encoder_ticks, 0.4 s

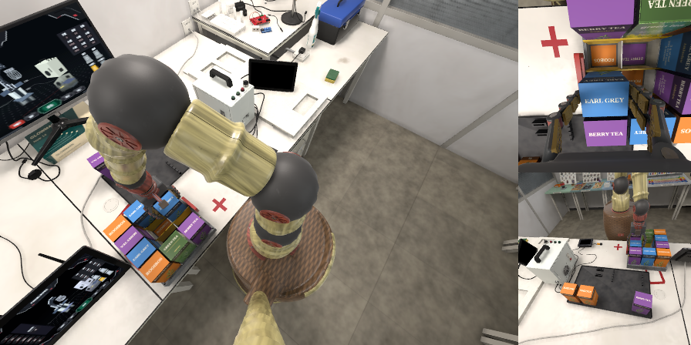R joints -15 3 43 105 0 29 21, 457 111 145, 0 0 -100, 10 99 0, 89. Torso joints 234. Base. Camera 9 140 955, 23 -38 -89, -85 -53 0
1882,2077,2540,3244,2043,2376,2286,89,234,0,0,2048

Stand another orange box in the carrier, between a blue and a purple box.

1882,2074,2539,3246,2042,2377,2286,91,234,0,0,2048
